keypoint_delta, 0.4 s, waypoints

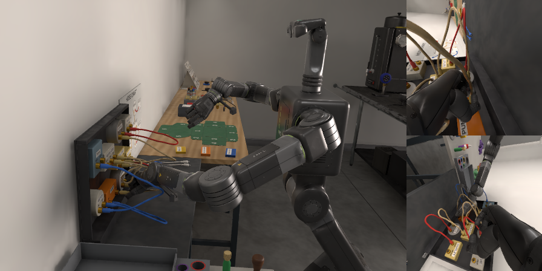R -46 396 1400, -73 69 3, -4 -1 -100, 13, tips 17 27 106, 17 67 107, 6 44 74, -10 40 66, -21 39 59. L -254 612 1211, -76 64 3, -4 0 -100, 0, tips 19 -38 103, 20 -51 104, 7 -45 63, -10 -43 56, -22 -41 51. Base. Camera 1513, 1 29 96, 100 -4 0

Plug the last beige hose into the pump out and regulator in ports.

R498500500501501496501501505t500500500i499500500m500500500r500500500l500500500 L481500497500500495500500504t502481491i504518490m500500500r500500500l501500501 B500500500
